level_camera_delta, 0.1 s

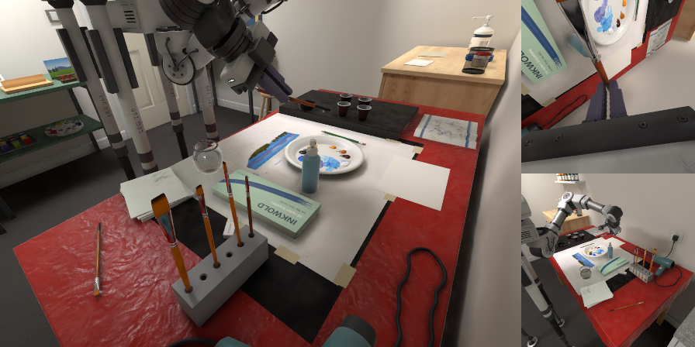R 39 149 495, 64 73 23, 42 -59 69, 7. Base. Camera 417, -2 56 83, 100 4 0

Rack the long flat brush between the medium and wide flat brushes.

R459492485520536504493
